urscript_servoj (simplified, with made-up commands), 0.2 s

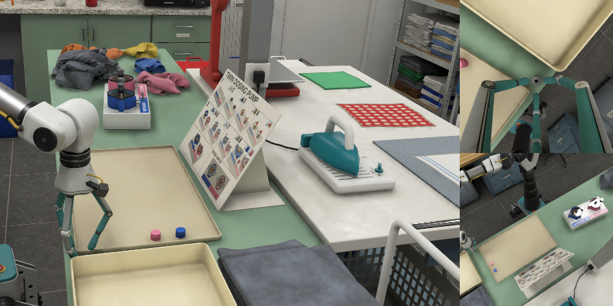R joints 62 106 -92 68 -71 66 -39, 226 -778 46, 0 1 -100, -100 6 1, 37, tips 0 -25 199, 22 12 199, -21 12 200. Torso joints 415. Base. Camera 24 -1851 752, 42 82 -40, 90 -43 7
servoj([1.0812, 1.8475, -1.6064, 1.1941, -1.2321, 1.1523, -0.6721])
rq_move(201)
set_thumb([0.000, -0.025, 0.199])
set_index([0.022, 0.012, 0.199])
set_middle([-0.021, 0.012, 0.200])
set_torso([0.415])
set_base([0.000, 0.000, 0.0000])

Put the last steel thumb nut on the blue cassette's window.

servoj([1.0811, 1.8436, -1.6165, 1.1861, -1.2296, 1.1407, -0.7039])
set_thumb([0.000, -0.024, 0.200])
set_index([0.022, 0.013, 0.199])
